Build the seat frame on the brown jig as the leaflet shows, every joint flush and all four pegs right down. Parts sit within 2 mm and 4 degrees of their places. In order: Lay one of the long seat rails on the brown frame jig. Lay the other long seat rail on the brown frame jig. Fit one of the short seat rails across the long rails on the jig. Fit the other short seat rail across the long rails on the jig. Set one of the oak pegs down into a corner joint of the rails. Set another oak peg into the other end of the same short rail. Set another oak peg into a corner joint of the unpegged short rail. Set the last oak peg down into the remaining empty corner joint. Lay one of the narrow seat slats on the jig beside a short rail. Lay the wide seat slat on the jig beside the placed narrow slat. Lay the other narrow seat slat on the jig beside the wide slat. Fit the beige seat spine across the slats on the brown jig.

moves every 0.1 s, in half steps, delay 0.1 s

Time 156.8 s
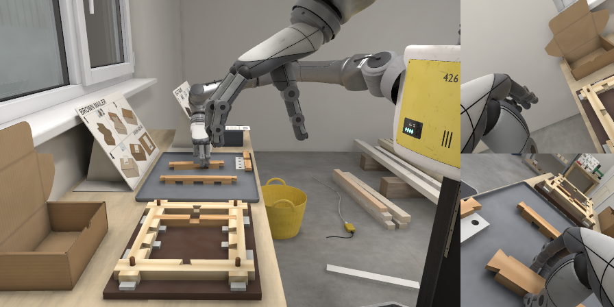C518 R476606551500600500509500400026t515530634i526572635m507572635r489546560e551523574 L509530366500600500598500521104t509510633i525388635m506387635r489387631e591488305

R503468498t501525491
R502444493t501525492
R504424485t501525492
R506424461500502500500t501525492
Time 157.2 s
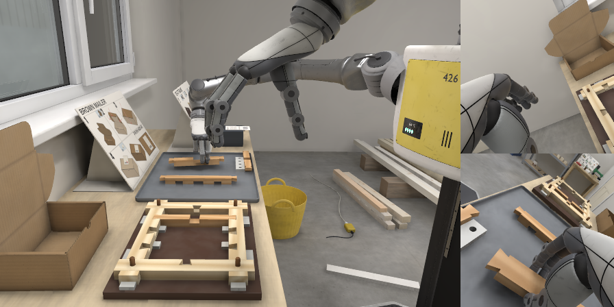C518 R476599550500600500509500400026t515530634i526572635m507573635r489546560e552520576 L509530366500600500598500521104t509510633i525388635m506387635r489387631e591488305

R507440430t501525491
R507462407t501525491e492480493
R510480397500502500500t501525491e487484490
R511492394t501525492
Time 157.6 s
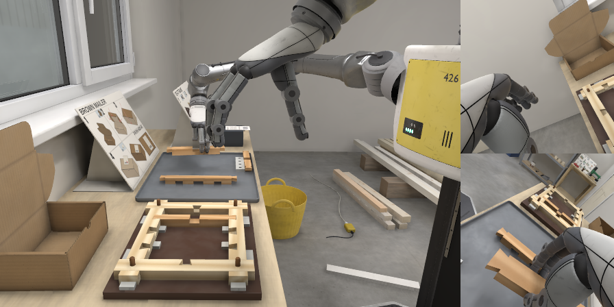C518 R477587534500600501508501400026t515530634i526572635m507572635r489546560e553512576 L509530366500600500598500521104t509510633i525388635m506387635r489387631e591488305

R511496394498502501500t501525492
R509498393498504501500t501525492
R509496393t501525492e472504476
R509496393498502501500t501525492e466506471
